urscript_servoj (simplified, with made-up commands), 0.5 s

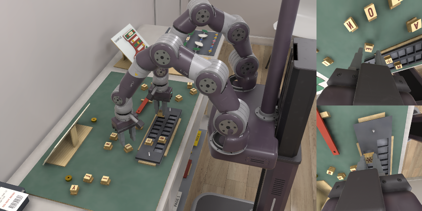R joints -24 20 28 105 -1 27 115, 383 -48 73, 1 0 -100, -100 1 -1, 23. L joints -3 29 24 94 1 34 -35, 460 164 67, -1 -1 -100, -61 -79 1, 39. Torso joints 687. Base. Camera 21 1082 991, 25 -76 -60, -95 -30 -2
right: servoj([-0.4151, 0.3436, 0.4867, 1.8337, -0.0127, 0.4718, 2.0040])
right: rq_move(194)
left: servoj([-0.0589, 0.5003, 0.4152, 1.6450, 0.0181, 0.5884, -0.6112])
left: rq_move(150)
set_torso([0.687])
set_base([0.000, 0.000, 0.0000])

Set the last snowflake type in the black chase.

right: servoj([-0.4141, 0.3508, 0.4929, 1.8313, -0.0039, 0.4576, 1.9968])
right: rq_move(202)
left: servoj([-0.0610, 0.5051, 0.4217, 1.6458, 0.0136, 0.5706, -0.6051])
set_base([0.000, 0.000, -0.0004])
